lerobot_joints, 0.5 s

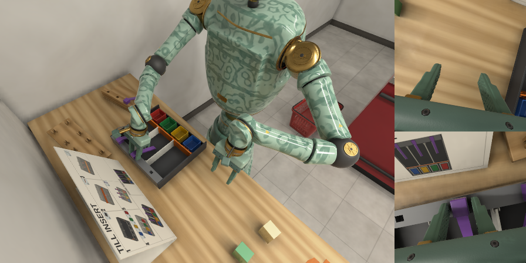R joints 60 9 -61 68 64 -96 74, 600 -63 67, 35 2 -94, 6 -100 0, 36. L joints 52 60 -56 127 87 -108 98, 433 270 152, 34 2 -94, 8 -100 0, 60. Torso joints 370. Base. Camera 745 466 857, -42 -44 -79, -74 67 2
{"right_j1.pos": 59.9, "right_j2.pos": 9.0, "right_j3.pos": -60.7, "right_j4.pos": 67.6, "right_j5.pos": 63.7, "right_j6.pos": -95.7, "right_j7.pos": 73.7, "right_grip.pos": 33, "left_j1.pos": 51.9, "left_j2.pos": 59.8, "left_j3.pos": -56.2, "left_j4.pos": 127.4, "left_j5.pos": 87.1, "left_j6.pos": -107.9, "left_j7.pos": 97.7, "left_grip.pos": 55, "t1.pos": 369.7, "forward.pos": 0.0, "left.pos": 0.0, "turn_left.pos": 0.0}

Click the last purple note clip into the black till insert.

{"right_j1.pos": 60.1, "right_j2.pos": 11.8, "right_j3.pos": -59.2, "right_j4.pos": 73.2, "right_j5.pos": 67.0, "right_j6.pos": -100.6, "right_j7.pos": 75.5, "right_grip.pos": 33, "left_j1.pos": 51.9, "left_j2.pos": 59.7, "left_j3.pos": -56.3, "left_j4.pos": 127.4, "left_j5.pos": 87.1, "left_j6.pos": -108.0, "left_j7.pos": 97.9, "left_grip.pos": 55, "t1.pos": 369.8, "forward.pos": 0.0, "left.pos": 0.0, "turn_left.pos": 0.0}
